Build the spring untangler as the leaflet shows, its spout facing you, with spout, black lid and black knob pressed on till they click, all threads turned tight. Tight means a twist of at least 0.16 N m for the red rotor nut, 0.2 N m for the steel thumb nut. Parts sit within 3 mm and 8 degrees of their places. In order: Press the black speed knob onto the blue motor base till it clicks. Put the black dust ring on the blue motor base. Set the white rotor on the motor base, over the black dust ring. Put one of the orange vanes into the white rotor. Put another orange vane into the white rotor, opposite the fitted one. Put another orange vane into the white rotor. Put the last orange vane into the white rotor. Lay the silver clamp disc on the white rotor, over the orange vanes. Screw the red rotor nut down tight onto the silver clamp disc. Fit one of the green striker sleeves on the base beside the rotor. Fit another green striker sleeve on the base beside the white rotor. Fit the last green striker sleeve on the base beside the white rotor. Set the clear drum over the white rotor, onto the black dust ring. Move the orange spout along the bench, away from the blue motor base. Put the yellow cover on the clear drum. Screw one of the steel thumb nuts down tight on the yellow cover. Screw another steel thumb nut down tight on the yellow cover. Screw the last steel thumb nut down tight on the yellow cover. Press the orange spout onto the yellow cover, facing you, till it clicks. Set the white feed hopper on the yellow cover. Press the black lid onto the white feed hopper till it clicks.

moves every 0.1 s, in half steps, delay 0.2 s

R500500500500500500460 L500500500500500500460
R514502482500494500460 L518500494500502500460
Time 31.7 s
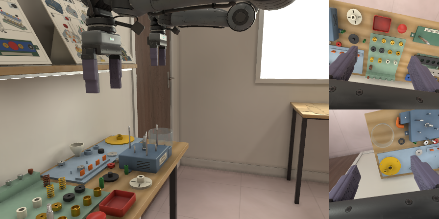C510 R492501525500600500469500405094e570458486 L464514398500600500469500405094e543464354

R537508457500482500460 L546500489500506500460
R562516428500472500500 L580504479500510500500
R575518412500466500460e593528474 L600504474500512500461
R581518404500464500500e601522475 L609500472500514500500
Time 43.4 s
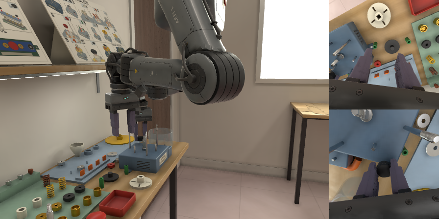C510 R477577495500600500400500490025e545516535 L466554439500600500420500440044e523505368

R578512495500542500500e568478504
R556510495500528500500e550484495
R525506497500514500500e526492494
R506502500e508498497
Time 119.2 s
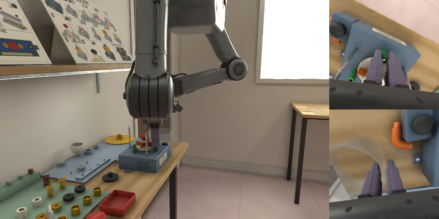C510 R489581513500600500469500405015e576506527 L490575470500600500494500400013e493515380

hold
R500496500 L500496500
R498480499 L500472500
R498462499 L499452493
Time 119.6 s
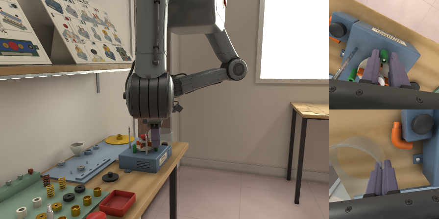C510 R489581513500600500469500405004e575506527 L490575470500600500494500400021e493515380

R493454497500504500500 L499466461
R485452489497510501500 L501492425500502500500
R466444466492524503500 L493506397500504500500
R449432451490538504500 L477512389500504500500
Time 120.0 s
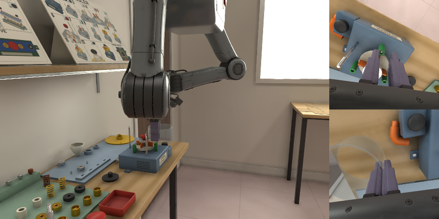C510 R489574513500600500468500405004e575506532 L490568467500600500494500400021e490514376

R444420448488542504500 L457514395500504500500
R448414448490542502500 L441512406500506500500
R458416446494540500500 L429512421
R463420448494540498500 L417512433499504502500
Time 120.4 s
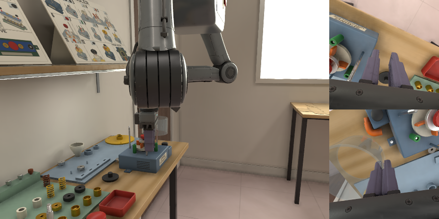C510 R479560504496600493446492416004e566510536 L485570444500600500491500400021e501504356

R464440435497546497500 L409512447499504502500
R465466418501554492500 L407512459497504501500
R471488414506556492500 L423510472
R479502415508552490500 L442506484499502502500
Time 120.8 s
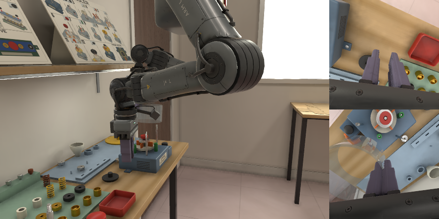C510 R471543491494599491422490439004e546515541 L468572429500600501487501401021e532501368

R491510433508542492500 L473504493
R498508454507530494500
R499506476503516497500 L499500502
hold
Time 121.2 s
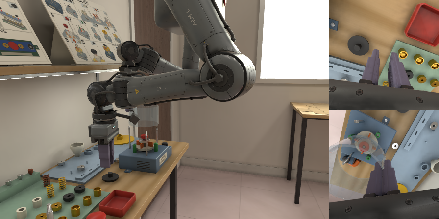C510 R466543474499600499404498472004e526517535 L456574425500600500486500401021e533505381

hold
hold
R502506501
R501514503499500497500
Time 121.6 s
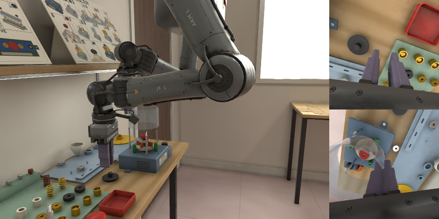C510 R466543471500600500402500479004e523517533 L456574425500600500486500401021e533506380

R501524503
R500532500
R500542500
R500548500
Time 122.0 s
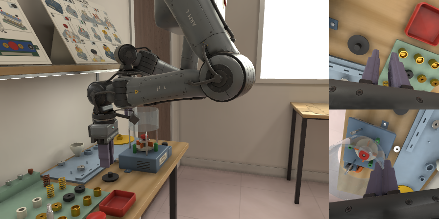C510 R466546471501600499402501479004e525517532 L456574425500600500486500401021e533506380

R502552501
R500552500
R500550500
R500544500
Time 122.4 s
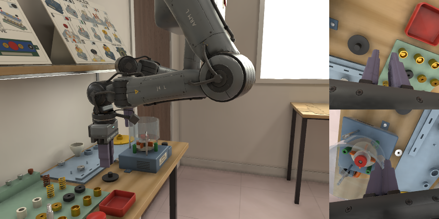C510 R466557471501600500402501479004e529518532 L456574425500600500486500401021e533506380

R500532500
R500520500
R500510500
hold
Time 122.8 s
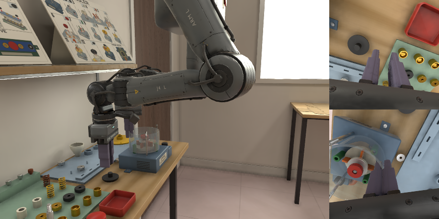C510 R466567471501600500402501479004e532518529 L456574425500600500486500401021e533506380

hold
R500500500
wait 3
R500500500500500500510
R500500500500500500509
hold
hold
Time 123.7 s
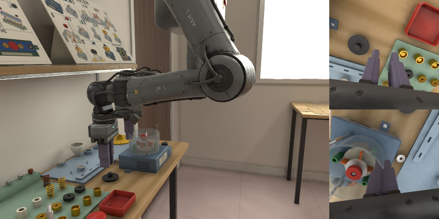C510 R466568471501600500402501479004e533518529 L456574425500600500486500401021e533506380

hold
hold
R500498500
R500478500
R504454502500498500537
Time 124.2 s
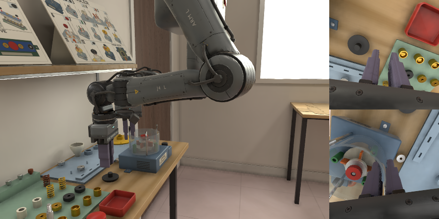C510 R466568471501600500402501479013e533518529 L456574425500600500486500401021e533506380

R525446517499484502500
R554450537498468506500
R578468556497454507500
R589488567497444507500
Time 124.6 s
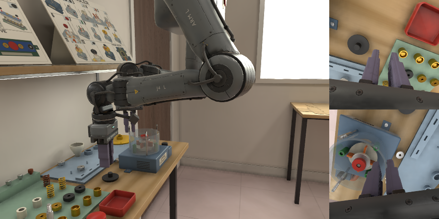C510 R468559472500600499403499474015e532518533 L455574425500600500486500401021e533506380

R586502575497440507500
R576510577495442507500
R550540566493454506500
R522574552496466505500
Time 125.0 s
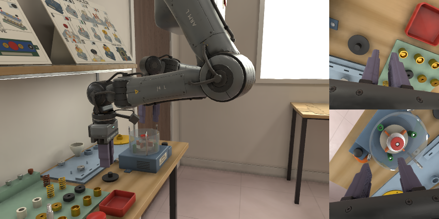C510 R486555486495600495421493439050e552510551 L456574425500600500486500401021e533506380

R507596540498476504500
R501600535499484502500
R502582527500490500500
R501556518501494503500
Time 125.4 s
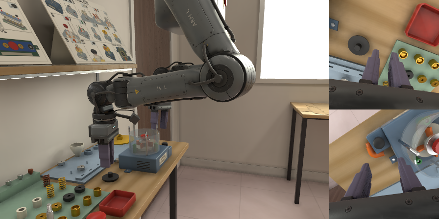C510 R492569498493599490442487420050e581502529 L456574425500600500486500401021e533506380

R500530511501496503500
R501512503
hold
hold
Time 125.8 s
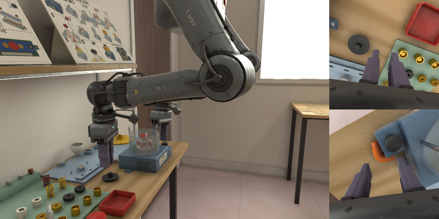C510 R493582503493599489447487416050e583500509 L456574425500600500486500401021e533506380

R496516494507500494500
R497532492515500491500
R496540500514500493500
R500538500509500495500
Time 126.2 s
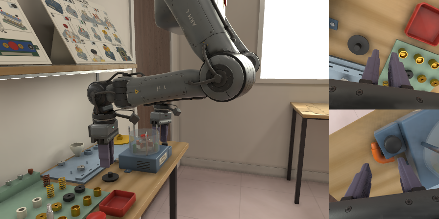C510 R493584502495599491447489416050e581502514 L456574425500600500486500401021e533506380

R501532492
R499522497501500498460
R500510500498500499460
R500502500500500500460
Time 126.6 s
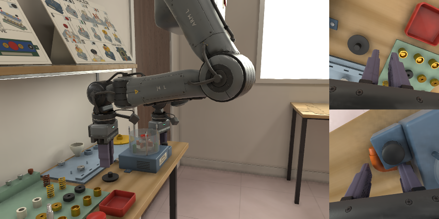C510 R492592501499600498447498415050e574507525 L456574425500600500486500401021e533506380

hold
R500500500500500500490
R500500500500500500490
R501498503500500500490
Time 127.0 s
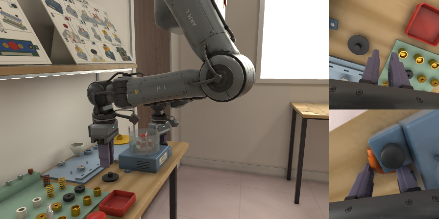C510 R492593501499600498447498415042e574507524 L456574425500600500486500401021e533506380

R500490511500498500500
R500482522500494500500
R505480535500482500500
R510482543500468500500
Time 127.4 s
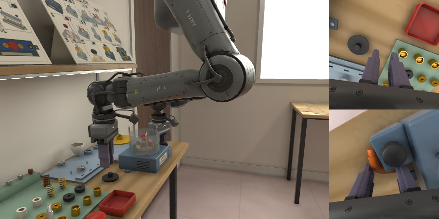C510 R492592502499600498447498415042e575507524 L456574425500600500486500401021e533506380

R513488536500450500500
R512494522500436500500
R511498515500430500500
R512498514500430500500
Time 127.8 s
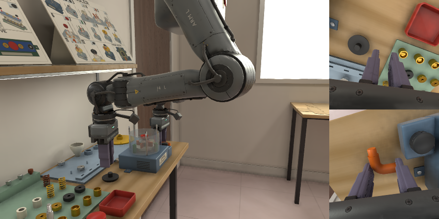C510 R494588510499600498469498405042e579504524 L456574425500600500486500401021e533506380

R514498512498432499500
R514498512498438499500
R510498506500454500500
R506500507500468500500
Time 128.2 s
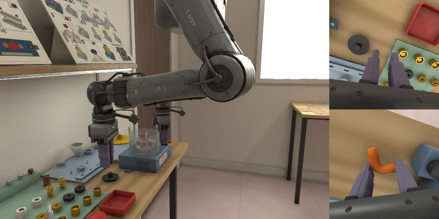C510 R497588513501600498522498402042e581503527 L456574425500600500486500401021e533506380

R500500504500484500500
R501500498
R501500498500500500500
hold
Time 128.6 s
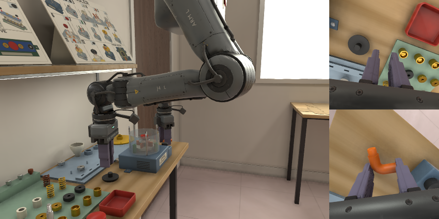C510 R499588515501600498546497411042e582502529 L456574425500600500486500401021e533506380

R500502500
R500512500501498498500
R500522500502498496500
R500526500
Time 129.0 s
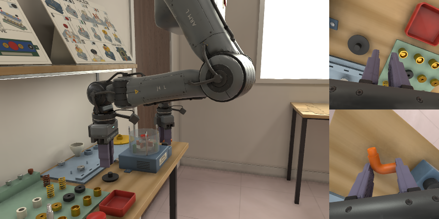C510 R499588514501600498547497412042e582502529 L456574425500600500486500401021e533506380

R500522500
R500512500
R500504500
hold
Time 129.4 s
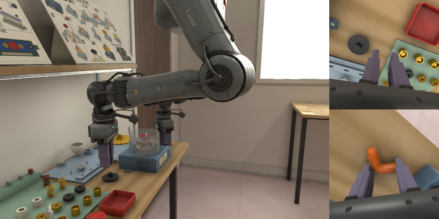C510 R499593515503600498547497412042e579504531 L456574425500600500486500401021e533506380

hold
R500502500500500500510
R500502500500500500508
hold
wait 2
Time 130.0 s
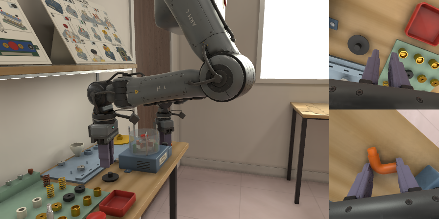C510 R499593515503600498547497412051e579504530 L456574425500600500486500401021e533506380

hold
R500486500 L489504511
R500460500 L469510528500498500500
R479454509500492500493 L448514548500496500515
R444468525500478500500 L433518563500494500500
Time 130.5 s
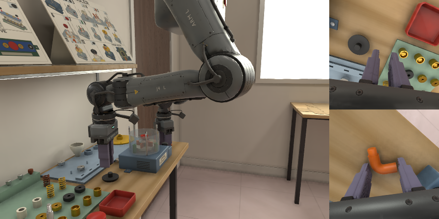C510 R499592515503600498547497412050e579503530 L455574426500600500486500401021e532506380

R415482538499468502500 L423520572500494500500
R401490545501464503500 L419520575500494500500
R398492547501462503500 L426520573500494500500
R398492548502460501500 L433518567502494501500
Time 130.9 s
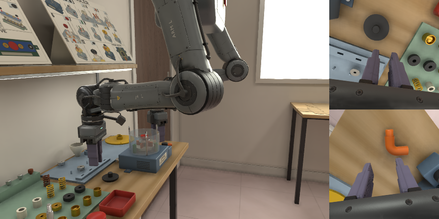C510 R488585519502600498560497420043e574508521 L441578438500600500490500401021e515514388

R396492546502460501500 L445514553502496501500
R396492546501460503500 L460510538
R404492544499462502500 L477506523
R411492541499466502500
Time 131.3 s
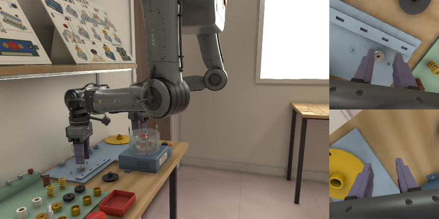C510 R466583530502600500581499441043e551516518 L426582453500600500494500400036e499518400

R426494532501472503500
R447496523502480501500 L501500498500498500500
R472498516500488500500
R489498506 L500500500500500500500
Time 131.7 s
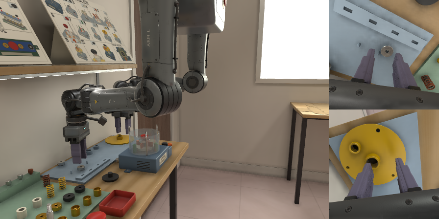C510 R446582539500600500593500464043e531518521 L423583456500600500494500400036e496518403

hold
hold
hold
R500520500
